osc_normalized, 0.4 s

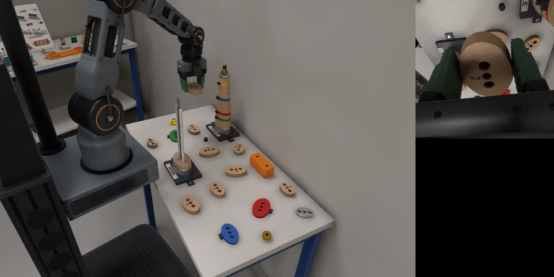R 458 94 244, 0 1 -100, 99 -16 0, 56. Base. Camera -155 -781 723, 51 65 -56, 79 -62 0

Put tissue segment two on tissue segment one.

[-0.365, -0.304, 0.376, 0.008, -0.001, -0.045, -0.08, 0.000, 0.000, 0.000]
